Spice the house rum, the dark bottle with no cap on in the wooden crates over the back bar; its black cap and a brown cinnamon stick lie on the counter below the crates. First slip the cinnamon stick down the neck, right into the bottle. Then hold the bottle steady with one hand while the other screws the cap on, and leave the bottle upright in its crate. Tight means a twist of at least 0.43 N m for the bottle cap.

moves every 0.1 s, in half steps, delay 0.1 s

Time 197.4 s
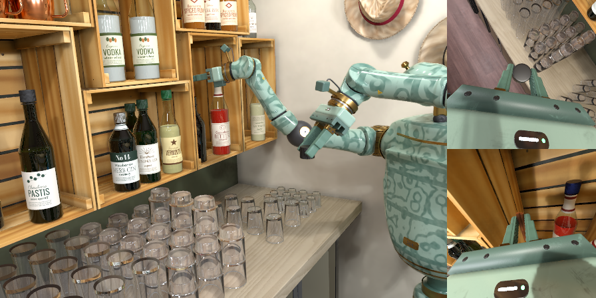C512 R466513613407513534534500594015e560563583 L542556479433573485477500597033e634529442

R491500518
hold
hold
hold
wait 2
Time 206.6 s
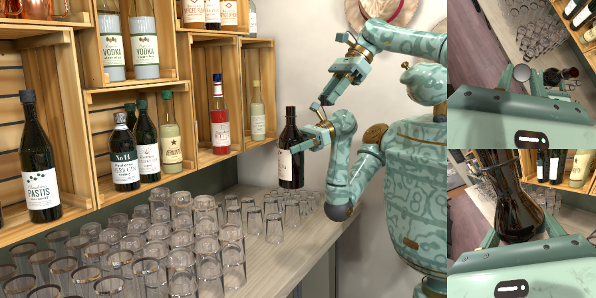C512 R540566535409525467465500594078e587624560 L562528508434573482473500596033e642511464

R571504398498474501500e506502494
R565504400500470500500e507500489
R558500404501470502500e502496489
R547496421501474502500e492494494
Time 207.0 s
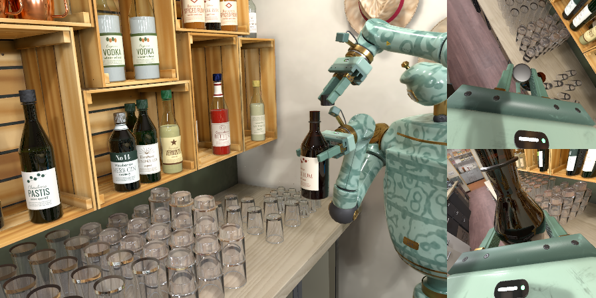C512 R554568515417524450448500586078e590625557 L563528508434573482473500596033e642510464

R534494444501480502500e492492496
R518494473e499496496
R508494491e499498498
R503494501e496500499
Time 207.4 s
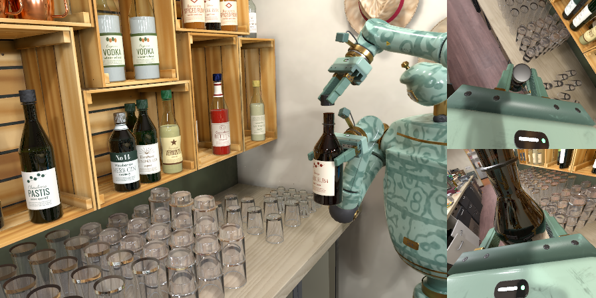C512 R559568504423524441439500579078e590624555 L563528508434573482473500596033e642511464

hold
R503494501
hold
hold
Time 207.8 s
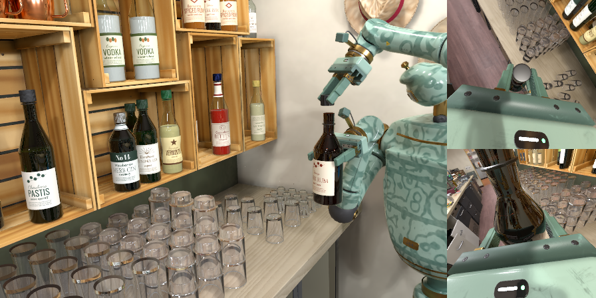C512 R559568504423524441439500579078e590624555 L562528508434573482473500596033e642511464

L503504501502500493500
L503510501504500486500
L501514504505500484500
L503514503505500484500
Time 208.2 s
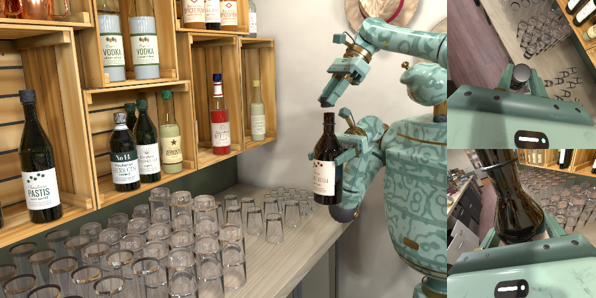C512 R559568504423524441439500579078e590623555 L563530508439578483473500596033e641511465

L503512503505500484500
L503512501505500484500
L503512503506500485500
L503510501
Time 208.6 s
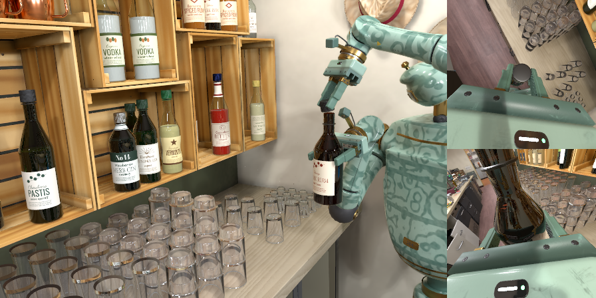C512 R559568504423524441439500579078e590623555 L562533508449585486473499596033e638512467

L504508501
L509504501
L510502503
L510500503
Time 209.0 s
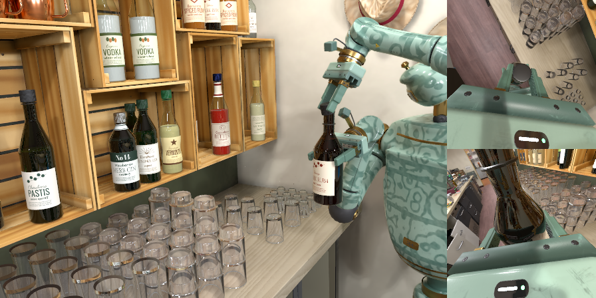C512 R559568504423524441439500579078e590623555 L563534508450586487473499596033e637513466

L508500504497500505500
L508498504496500514500
L507500502494500521500
L506502500494500525500
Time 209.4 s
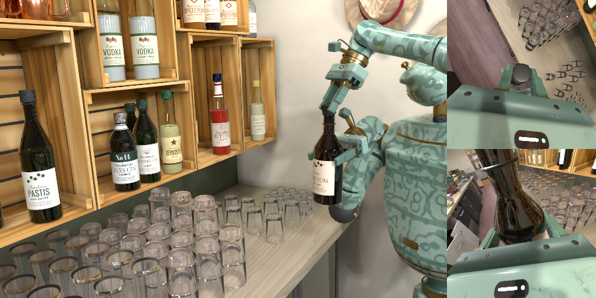C512 R559568505423523441439500579078e590624555 L564535509445582485473499596033e638512465

L503504501495500523500
L501506502496500514500
L501510502
L503510501
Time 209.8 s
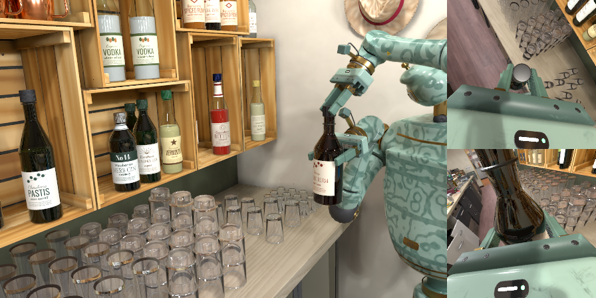C512 R559568504423524441439500579078e590624555 L564536509434573483473499596033e641512461

L502510499
L502510499
L503510501
L503508501
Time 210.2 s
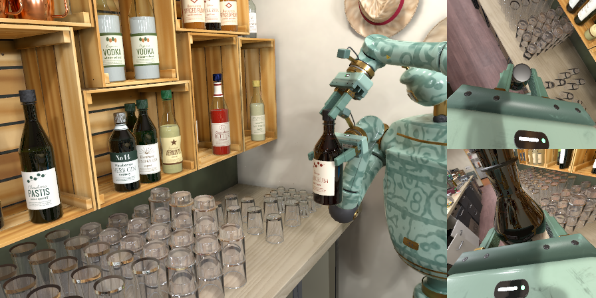C512 R559568504423524441439500579078e590623555 L564539508435574483473499596033e640513460

L503508501
L503510503
L503512501
R503494501 L503498501
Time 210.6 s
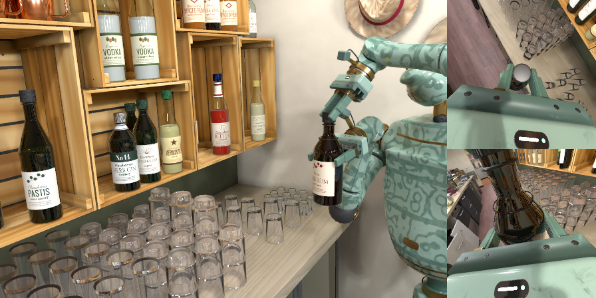C512 R559568504423523441439500579078e590624556 L564540509434573482473499596034e640513459

hold
L503496501500500500500
L503498501500500500504
hold
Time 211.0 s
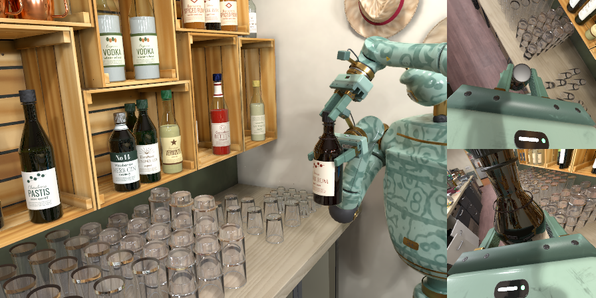C512 R559568504423523441439500579078e590624555 L564539508434573482473499596034e640513460

hold
L503498501500500500513
hold
hold
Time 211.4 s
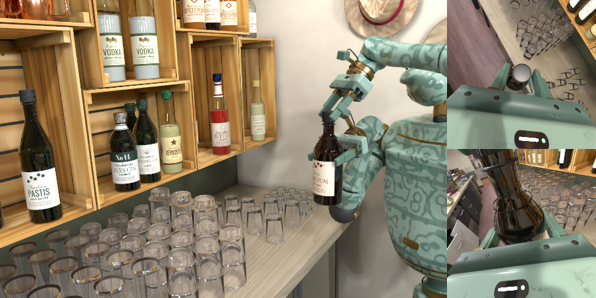C512 R559568504423524441439500579078e590624555 L564539509435573482473499596047e640513460

hold
L504500501504492492500
L504502501510474473500
L506504500518456458500
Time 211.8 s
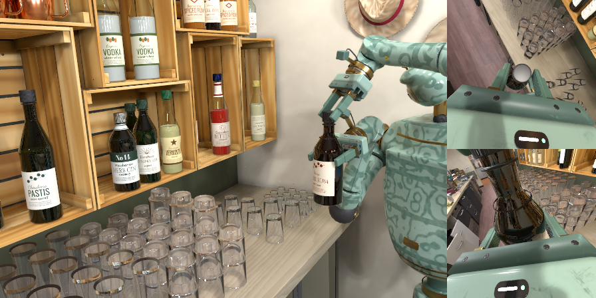C512 R559568504423524441439500579078e590624555 L564540508438577481469499595047e640513460

L507504502524442452500
L510502503530432456500
L511502502535422461500
L510500503540412468500
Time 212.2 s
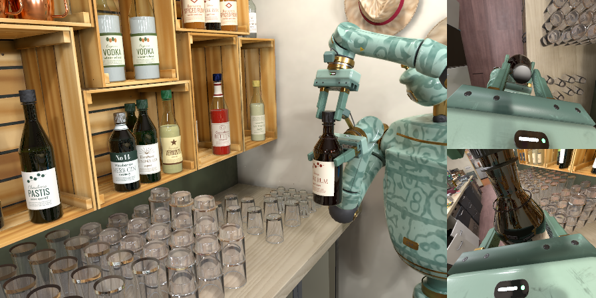C512 R559568505423524441439500579078e590624555 L565540509476595479431499573047e633513477

L508500506544404475500
L504498507539396483500
L504498501523390492500
R504494501 L504498501508406497500
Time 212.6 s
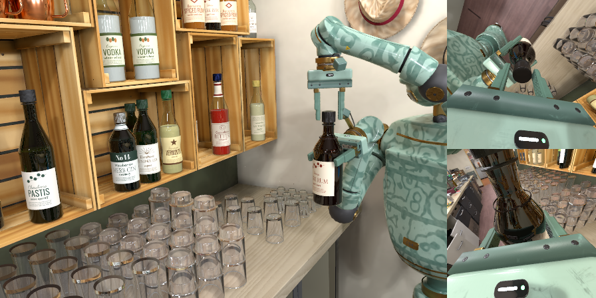C512 R559568504423524441439500579078e590624555 L566541509500600500400500510047e626519486

L504498501500448500500
hold
hold
hold
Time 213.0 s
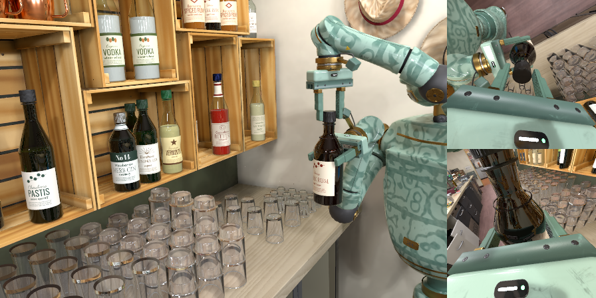C512 R559568504423524441439500579078e590624555 L566541509500600501403501476047e625520485

L502498499500456500500
L503498501498410501500
L503498501497386499500
L504498501499384498500
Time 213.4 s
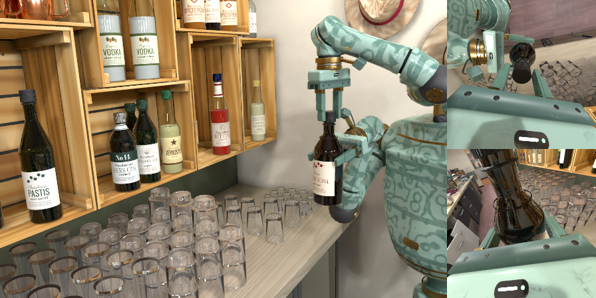C512 R559568504423524441439500579078e590624555 L566541509500600501420500440047e625520485

L503498501499384498500
L502498499499384498500
L503500501500384500500
L504500501500384500500
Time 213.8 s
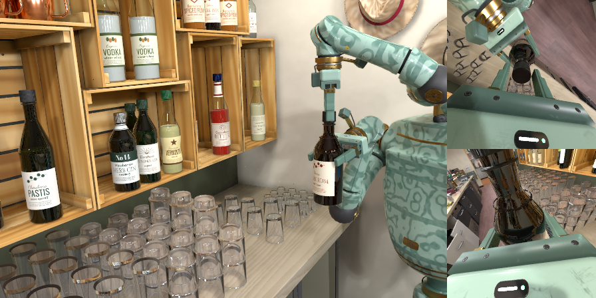C512 R559568504423524441439500579078e590624555 L566540509500600501491501400047e625520485

L504498501499384498500
L503498501499384498500
L503500503499384498500
L503498501499384498500e494506494
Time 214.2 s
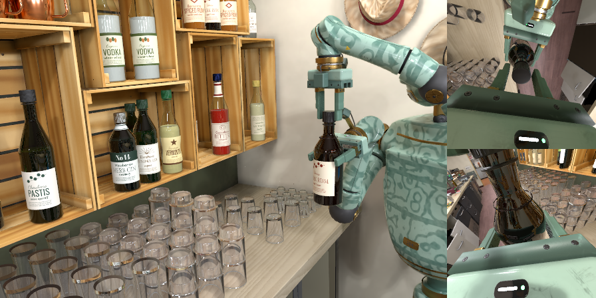C512 R559568504423524441439500579078e590624555 L566541509500600501567501426047e625520484

L504498499499384498500
L502498499499384498500
L503500501499384498500
L503500503499384498500
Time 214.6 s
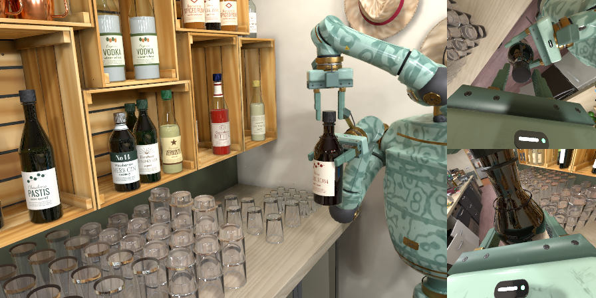C512 R559568504423524441439500579078e590624555 L566540509500600501600500500047e624521483

L504498501499384498500
L504498501499382498500
L503498501499384498500
L503500501499384498500
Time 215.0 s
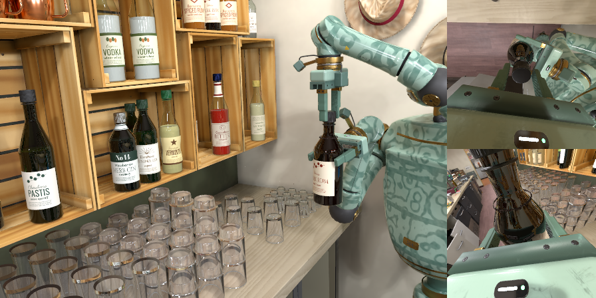C512 R559568504423524441439500579078e590624555 L566541509500600501567499574047e623521483

L503500501499384498500
L503498501499392498500
L503498501500430500500
L503498501500472500475
